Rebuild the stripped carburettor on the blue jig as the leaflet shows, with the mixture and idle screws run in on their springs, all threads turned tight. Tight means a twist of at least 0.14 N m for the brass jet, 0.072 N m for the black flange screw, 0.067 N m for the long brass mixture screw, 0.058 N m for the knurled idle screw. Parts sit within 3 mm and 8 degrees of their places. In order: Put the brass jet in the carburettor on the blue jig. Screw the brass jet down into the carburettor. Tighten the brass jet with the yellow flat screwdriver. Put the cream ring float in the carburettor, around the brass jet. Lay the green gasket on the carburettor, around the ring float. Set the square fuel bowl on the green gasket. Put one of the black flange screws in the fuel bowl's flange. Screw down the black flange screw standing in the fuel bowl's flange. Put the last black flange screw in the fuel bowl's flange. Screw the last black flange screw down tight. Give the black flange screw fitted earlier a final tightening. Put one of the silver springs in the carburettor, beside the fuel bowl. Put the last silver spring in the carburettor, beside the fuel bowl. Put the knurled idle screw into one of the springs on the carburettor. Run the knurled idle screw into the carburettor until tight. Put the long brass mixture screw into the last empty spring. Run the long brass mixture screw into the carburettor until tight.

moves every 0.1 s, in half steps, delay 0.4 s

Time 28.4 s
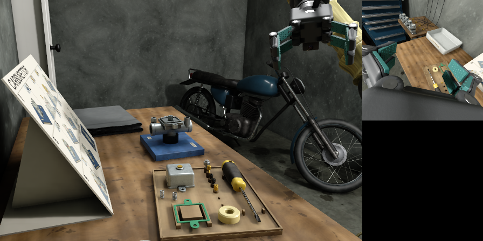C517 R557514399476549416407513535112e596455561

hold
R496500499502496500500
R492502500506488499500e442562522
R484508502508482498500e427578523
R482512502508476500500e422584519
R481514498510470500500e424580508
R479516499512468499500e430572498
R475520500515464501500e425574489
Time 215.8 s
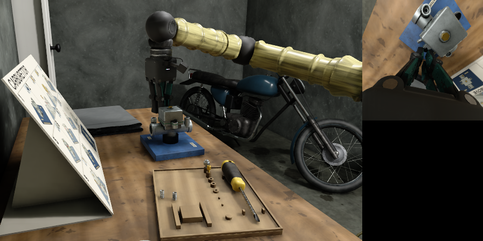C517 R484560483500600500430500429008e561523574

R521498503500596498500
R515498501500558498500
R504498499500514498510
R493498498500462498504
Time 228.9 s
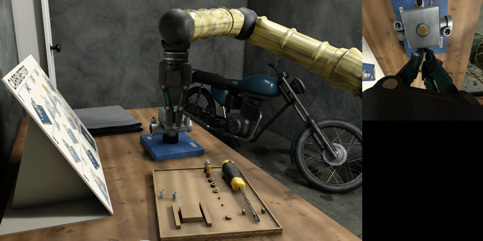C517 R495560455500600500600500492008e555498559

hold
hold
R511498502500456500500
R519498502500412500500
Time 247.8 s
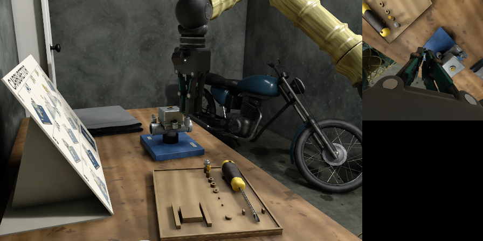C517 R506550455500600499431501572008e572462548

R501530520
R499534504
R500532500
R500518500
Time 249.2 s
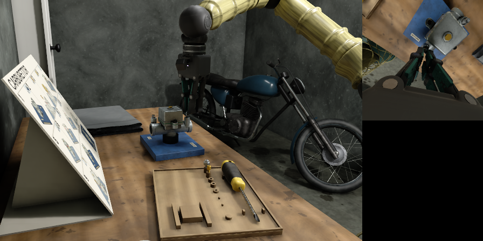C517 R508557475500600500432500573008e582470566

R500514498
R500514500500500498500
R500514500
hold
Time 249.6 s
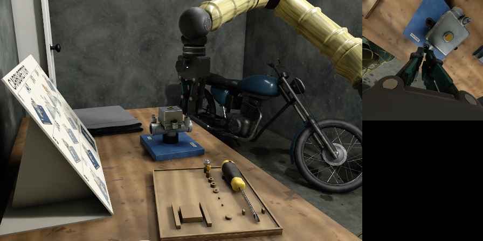C517 R507558475500600500432500573008e582470566

hold
R500508500
R500506500
R498504500
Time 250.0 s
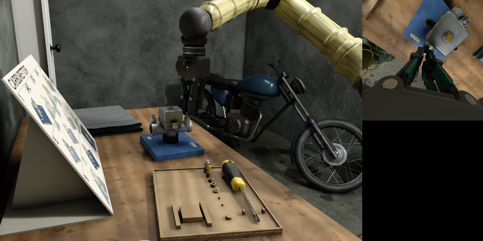C517 R507558475500600499432501573008e582471566

R498504499
hold
hold
R501500498
R503500497
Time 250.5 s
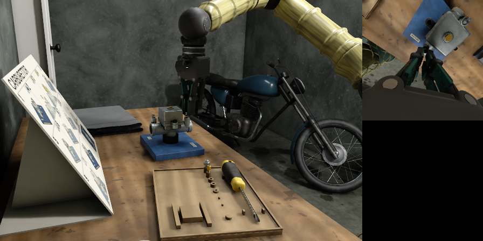C517 R507558475501600499432501573008e581471566

hold
R504498499
hold
R504500501
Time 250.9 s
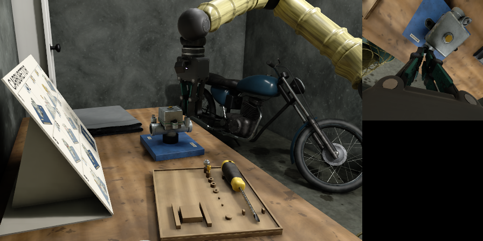C517 R507558475501600499432501573008e581471566

hold
hold
R503500503
hold
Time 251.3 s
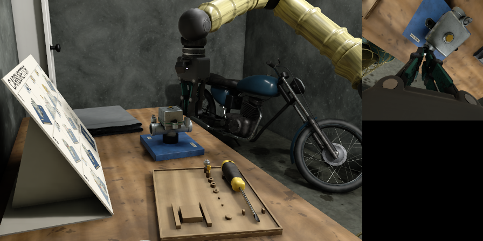C517 R507558475500600500432501573008e581471566

R500500502
hold
R499498502
R498500500
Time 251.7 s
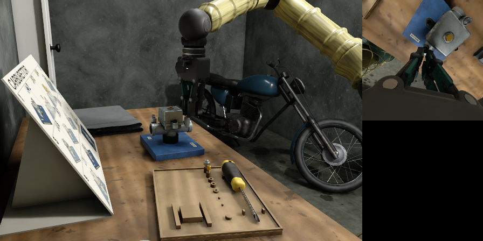C517 R507559475500600499432501573008e582471566

hold
R500500498
hold
R502500500
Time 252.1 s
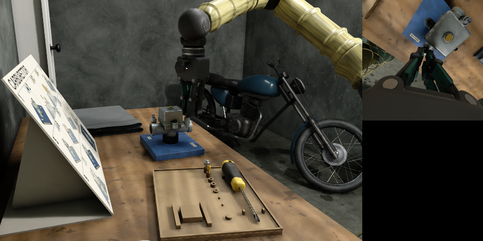C517 R507558475501600499432501573008e581471566

R504502499
R502506500
hold
hold
hold
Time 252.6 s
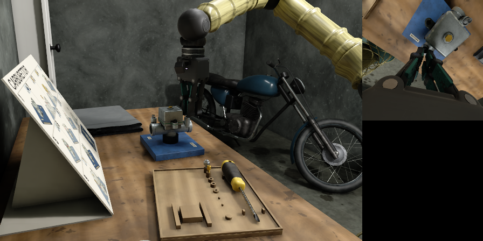C517 R507559475501600499432501573008e581471566

R502502500500500500510
R502502500500500500506
hold
hold
hold
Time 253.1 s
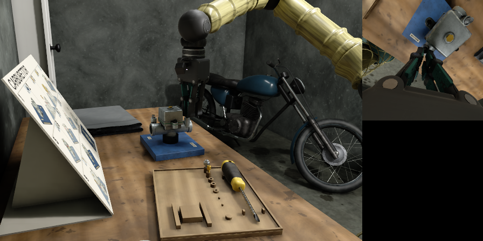C517 R507559475501600499432501573008e581471566

hold
R500476498
R501452494500494500500
R503440479502474501500
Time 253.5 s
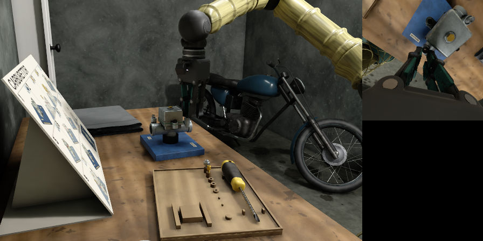C517 R507560475501600499432501573014e581471566

R502444458502454501500
R502468438502432500500
R503496425500414500508
R503518417500400500500
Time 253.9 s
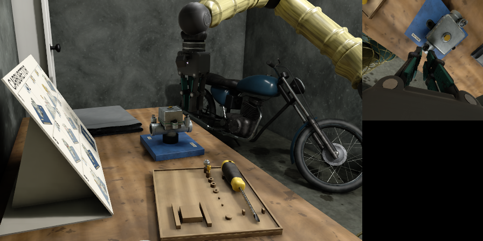C517 R508553474501600499429501570014e582470566

R503532411500396500500
R503544411500398500500
R506550412500398500500
R504550421498408500500
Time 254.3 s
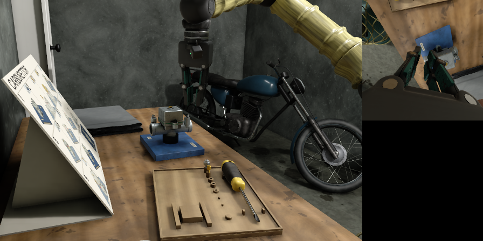C517 R508548460500600500402500521022e577469560

R504548431498418500500
R503544444498432500500
R503540452498444500500
R502534465500458502500
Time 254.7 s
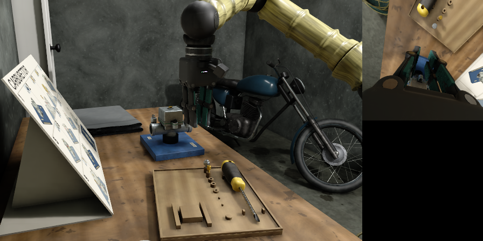C517 R509557441500600501415501448022e562474549

R502528475500472502500
R501514487498486500500
hold
R500500502500500500500
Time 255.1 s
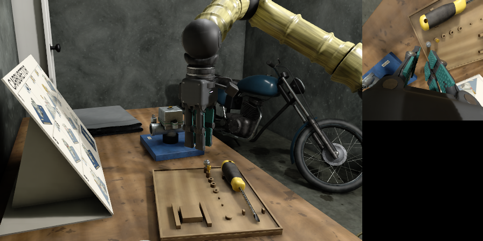C517 R510567430500600500449500414022e552481541

hold
R500502498
R500512500
R500524500
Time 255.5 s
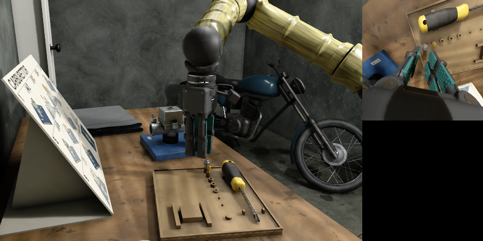C517 R510570427500600500457500410022e549483538

R502526500
R502520500
R502510500
hold
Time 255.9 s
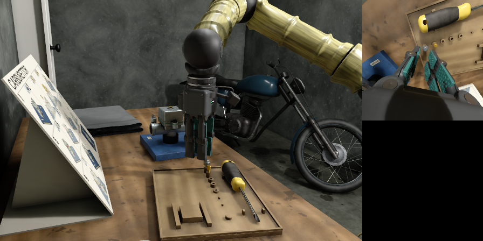C517 R510572427500600500457500410022e549483538

hold
R500500500500500500478
hold
hold
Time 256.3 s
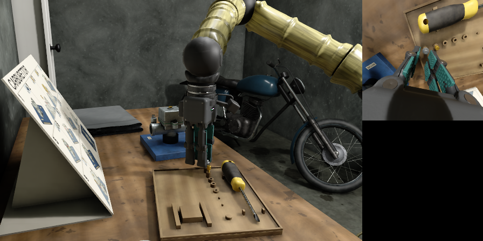C517 R510575427500600500457500410022e548485538

hold
hold
hold
hold
hold
